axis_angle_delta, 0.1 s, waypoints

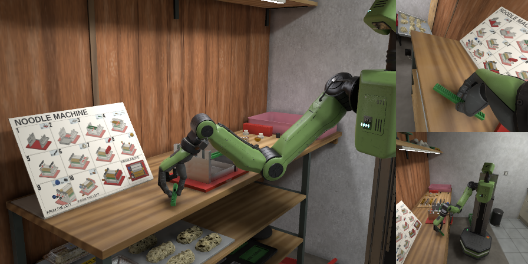R 632 -281 28, -6 4 -100, 90 -44 -8, 9, tips 15 35 124, 23 59 126, 6 59 125, -10 41 57. Base. Camera 1058 763 469, -43 -88 -22, -90 44 0

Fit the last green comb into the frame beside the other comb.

position: 0.0 0.0 4.1; rotation: -0.57 -0.63 0.53 0.4; gripper: 0.0; thumb: 0.1 1.5 -0.5; index: -0.1 -0.8 -0.3; middle: 0.0 -0.7 -0.3; ring: 0.0 0.0 0.0
base: 0.0 0.0 0.0
